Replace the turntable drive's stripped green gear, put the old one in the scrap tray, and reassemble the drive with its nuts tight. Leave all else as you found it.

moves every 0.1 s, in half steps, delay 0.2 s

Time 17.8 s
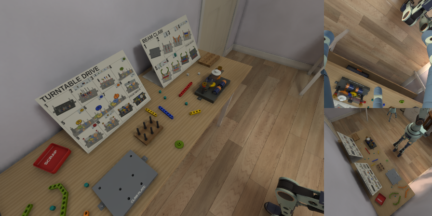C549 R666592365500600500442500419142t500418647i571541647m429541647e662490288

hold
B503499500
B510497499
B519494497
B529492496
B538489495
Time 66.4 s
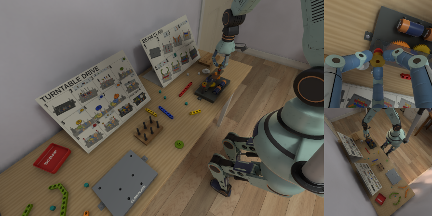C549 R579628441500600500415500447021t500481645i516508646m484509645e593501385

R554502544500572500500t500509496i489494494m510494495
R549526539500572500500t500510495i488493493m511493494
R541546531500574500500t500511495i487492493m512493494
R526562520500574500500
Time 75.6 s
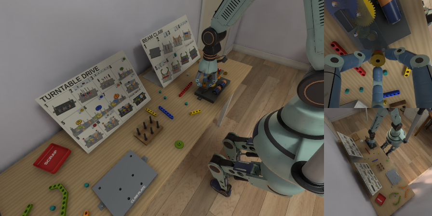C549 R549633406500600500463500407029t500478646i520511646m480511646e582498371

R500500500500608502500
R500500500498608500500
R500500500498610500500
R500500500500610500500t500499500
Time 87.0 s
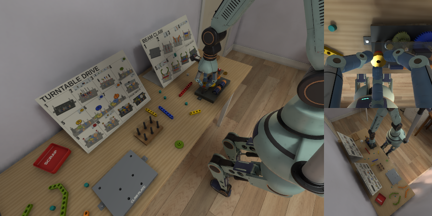C549 R549632406500600500586500552020t500482645i516510645m484508645e583497371

R498498500500390500500
R498498500500390500500
R498498500500392500500
R498498500500392500500
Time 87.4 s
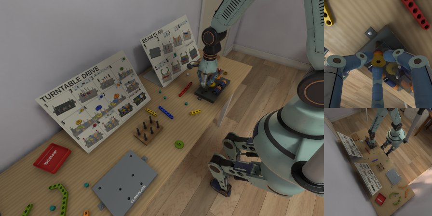C549 R550632406500600500520500598020t500483645i516510645m484508645e583497371

R498498500500392500500m516495493
R498498500500392500500
R498498500500392500500
R498498500500390500500
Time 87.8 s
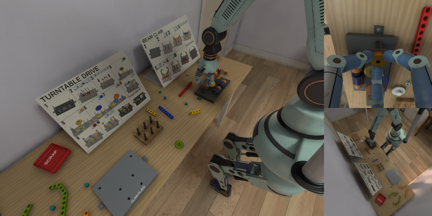C549 R550632406500600500443500582020t500482645i515510645m484508645e583497371

R498500500500390500500
R498500499500390500500
R498498499500390500500
R500498498500392500500
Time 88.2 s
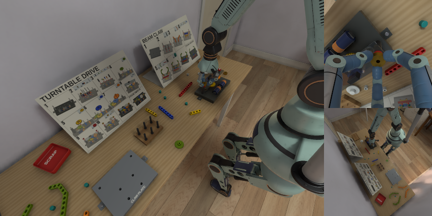C549 R549632406500600500400500503020t500482645i516509645m484508645e583497371

R500500498500390500500
R500500498500390500500m515497493
R500498498500392500500
R500498498500390500500
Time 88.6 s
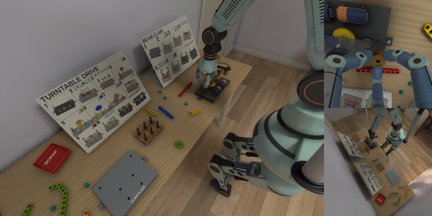C549 R549632406500600500422500437020t500482645i516509645m484508645e583497371

R500500498502392500500
R500500498502390500500
R500498500500392500500
R500500500500398500500
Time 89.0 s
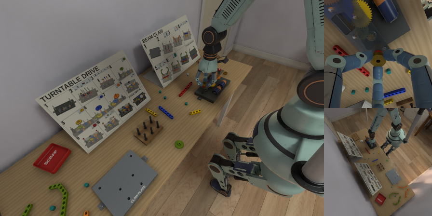C549 R549632406500600500493500400020t500482645i517509646m485508645e583497371

R500500500500436500500
R500498500500476500500
Ri485493492m514495493
hold
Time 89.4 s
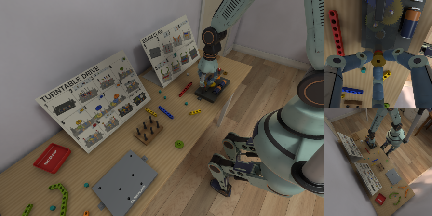C549 R549632406500600500550500413020t500482645i517509646m485509645e583497371

Rt500507497i489494494m511496495
R500500500500502500500t500502499i496498498m504499498
R500500500500504500500t500499500i501500500m499501500
R502500500500506500500t500497500i503501500m497502500
R502500500500514500500t500497500i502501500
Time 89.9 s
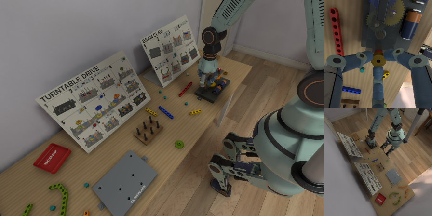C549 R549632406500600500549500413021t500482645i518509646m485509645e583497371

R500500500500548500500
R500500500500588500500i501501500m499501500
R500500500500606500500t500498501m498501501
R500500500500608500500t500498501i501501501m498501501
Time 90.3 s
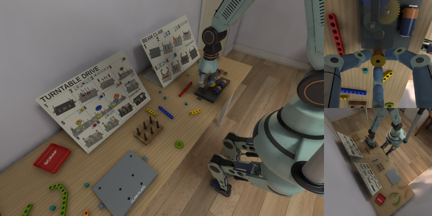C549 R549632406500600500524500403027t500479646i520510646m482511645e583497371

R500500500500608500500t500498501i501501501m498501501
R500500500500608500500t500498500
R500500500498610500500m499500500
R500500500498610500500t500499500i500501500m499500500
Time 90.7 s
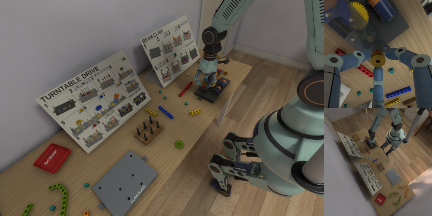C549 R549632406500600500446500416031t500477646i521511647m480512646e583497371

R500500500500610500500
R498500500500608500500
R498500500500608500500
R500500500500612500500
